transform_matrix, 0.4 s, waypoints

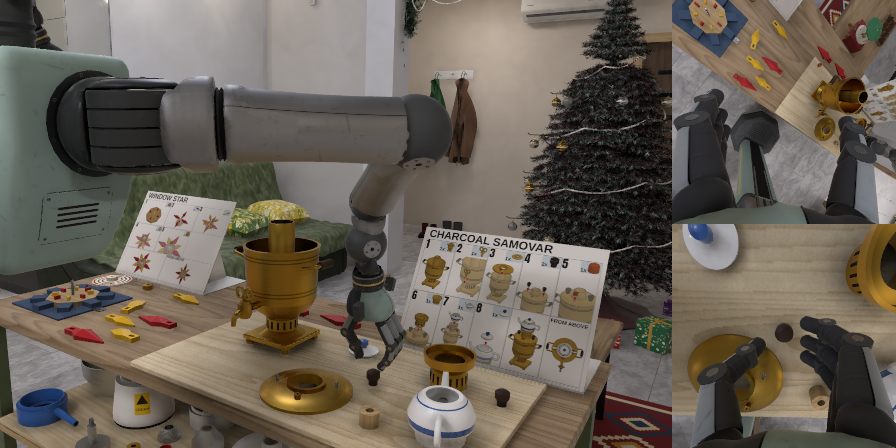R 553 -293 77, 17 0 -99, 9 -100 1, 40, tips 0 -31 145, 23 27 147, 0 27 146, -23 27 146. L 357 346 530, 43 -6 -90, 52 -80 30, 126, tips 0 76 145, 23 -74 147, 0 -74 147, -23 -74 147. Base. Camera -381 -818 536, 82 54 -19, 55 -83 1
right matrix: 0.982 0.090 0.167 0.553 0.091 -0.996 0.002 -0.293 0.167 0.013 -0.986 0.077; gripper: 0.040; thumb: 0.000 -0.031 0.145; index: 0.023 0.027 0.147; middle: 0.000 0.027 0.146; ring: -0.023 0.027 0.146
left matrix: 0.740 0.518 0.429 0.357 0.597 -0.799 -0.064 0.346 0.310 0.304 -0.901 0.530; gripper: 0.126; thumb: 0.000 0.076 0.145; index: 0.023 -0.074 0.147; middle: 0.000 -0.074 0.147; ring: -0.023 -0.074 0.147
base: 0.000 0.000 0.000

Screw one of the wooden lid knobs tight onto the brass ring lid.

right matrix: 0.982 0.082 0.172 0.554 0.084 -0.996 -0.007 -0.294 0.170 0.021 -0.985 0.042; thumb: 0.000 -0.029 0.145; index: 0.023 0.028 0.147; middle: 0.000 0.028 0.147
left matrix: 0.739 0.518 0.430 0.357 0.597 -0.799 -0.064 0.346 0.311 0.304 -0.901 0.530
